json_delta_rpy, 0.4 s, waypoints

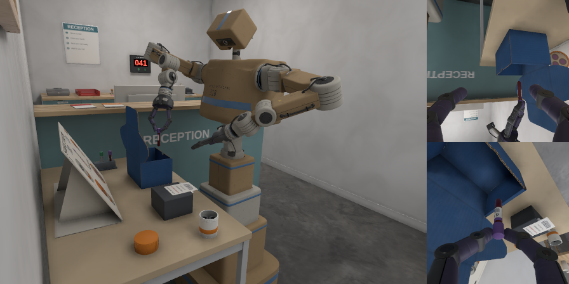R 431 -17 242, 36 29 -89, -64 77 0, 10, tips 0 -13 146, 0 13 146. L 329 169 201, 15 -85 -50, 98 17 1, 84, tips 0 51 146, 0 -50 146. Base. Camera 950 984 494, -61 -74 -26, -78 63 4

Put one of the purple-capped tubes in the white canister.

{"right": {"position": {"x": 1.8, "y": 4.2, "z": -0.3}, "rotation": {"roll": -0.3, "pitch": 0.1, "yaw": 0.0}, "grip": 0.00, "thumb": {"thumb_x": 0.0, "thumb_y": 8.0, "thumb_z": -3.3}, "index": {"index_x": 0.0, "index_y": -13.6, "index_z": -5.6}}, "left": {"position": {"x": 1.9, "y": 4.1, "z": -1.4}, "rotation": {"roll": -0.3, "pitch": 0.0, "yaw": 0.0}, "thumb": {"thumb_x": 0.0, "thumb_y": 1.2, "thumb_z": 0.5}, "index": {"index_x": 0.0, "index_y": 0.2, "index_z": 0.6}}, "base": {"forward": 25.1, "left": 77.7, "turn_left": 4.7}}
